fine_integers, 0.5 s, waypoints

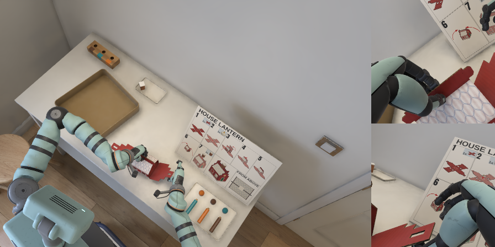R 594 -59 92, 26 57 -78, 89 18 43, 40, tips 12 3 97, 13 75 98, 5 36 62. L 533 67 117, 12 -16 -98, -97 -20 -9, 0, tips 14 -34 102, 18 -45 104, 3 -45 103. Base. Camera 233 -330 1549, 35 24 -91, 68 -73 7
59355,-5932,9166,-16585,-23073,-9827,3972,1240,327,9688,1277,7492,9769,491,3627,6199,53334,6702,11706,23827,-19515,3058,0,1398,-3395,10247,1806,-4461,10442,272,-4485,10311,0,0,0

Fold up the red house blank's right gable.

57971,-320,10578,-15431,-22284,-10572,3943,1289,389,9612,1271,7550,9782,492,3628,6208,53341,6719,11471,23826,-19519,3040,0,1483,-4974,9598,1604,-2721,9526,370,-3763,9863,-6,-20,0
